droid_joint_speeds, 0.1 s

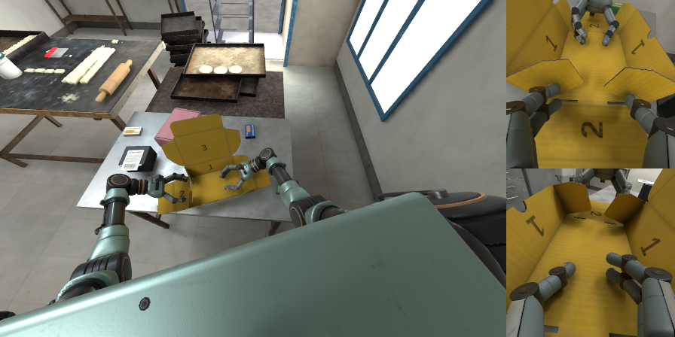R joints 18 -4 54 61 -81 -27, 488 10 21, -1 90 -44, 98 10 19, 40, tips 0 -29 146, 12 28 146, -12 28 147. L joints 18 17 62 69 -91 -12, 494 189 40, 0 -81 -58, -100 0 0, 84, tips 0 54 147, 12 -48 147, -12 -47 147. Torso joints 791. Base. Camera 113 -18 736, 49 -14 -86, -28 -96 0

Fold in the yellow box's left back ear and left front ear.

[0.00, 0.00, 0.01, -0.01, 0.00, 0.00, 0.67, 0.000, -0.005, -0.011, 0.000, 0.000, 0.000, 0.000, 0.000, 0.000, -0.02, -0.07, -0.05, 0.09, 0.06, -0.09, 0.33, 0.000, 0.031, -0.003, 0.000, -0.046, -0.003, 0.000, -0.050, -0.001, 0.000, 0.000, 0.000, 0.00]
